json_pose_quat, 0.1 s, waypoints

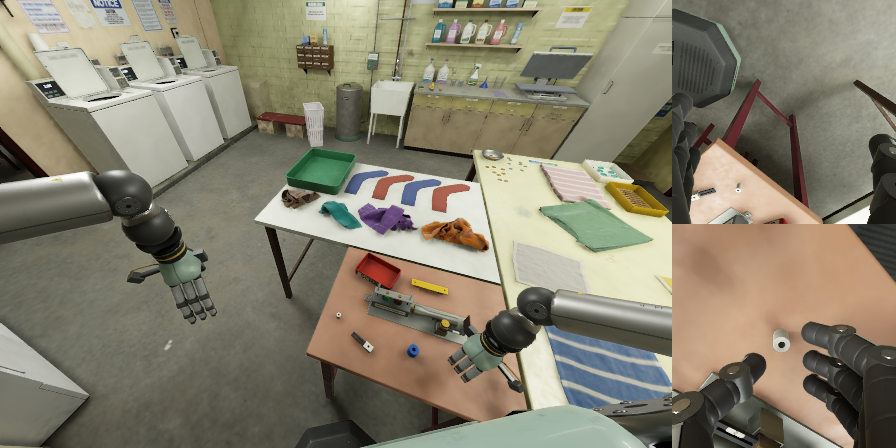R 267 -416 919, -2 6 -100, -29 96 6, 27, tips 0 -23 145, 23 22 147, 0 22 146, -23 22 147. L 497 283 1132, 1 0 -100, 97 26 1, 126, tips 0 76 145, 23 -74 147, 0 -74 147, -23 -74 147. Base. Camera 136 -14 1656, 72 -12 -69, -16 -99 0
{"right": {"position": [0.267, -0.416, 0.919], "rotation": [0.006, 0.147, -0.989, -0.030], "gripper": 0.027, "thumb": [0.000, -0.023, 0.145], "index": [0.023, 0.022, 0.147], "middle": [0.000, 0.022, 0.146], "ring": [-0.023, 0.022, 0.147]}, "left": {"position": [0.497, 0.283, 1.132], "rotation": [0.005, 0.610, 0.793, 0.001], "gripper": 0.126, "thumb": [0.000, 0.076, 0.145], "index": [0.023, -0.074, 0.147], "middle": [0.000, -0.074, 0.147], "ring": [-0.023, -0.074, 0.147]}, "base": [0.000, 0.000, 0.000]}

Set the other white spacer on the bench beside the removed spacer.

{"right": {"position": [0.267, -0.416, 0.908], "rotation": [0.006, 0.146, -0.989, -0.030], "gripper": 0.028, "thumb": [0.000, -0.024, 0.145], "middle": [0.000, 0.023, 0.146]}, "left": {"position": [0.497, 0.283, 1.133], "rotation": [0.005, 0.616, 0.788, 0.001]}}
